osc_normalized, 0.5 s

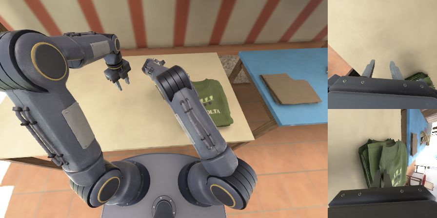R 578 -90 123, 5 -74 -67, 1 -67 74, 6. L 495 212 220, 0 0 -100, 81 -59 0, 44. Base. Camera 42 2 732, 52 0 -86, 1 -100 0

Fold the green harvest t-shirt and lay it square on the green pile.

[-0.133, -0.073, 0.241, 0.319, -0.047, -0.090, 0.87, 0.149, -0.180, -0.017, 0.009, -0.002, -0.172, 0.21, 0.000, 0.000, 0.000]
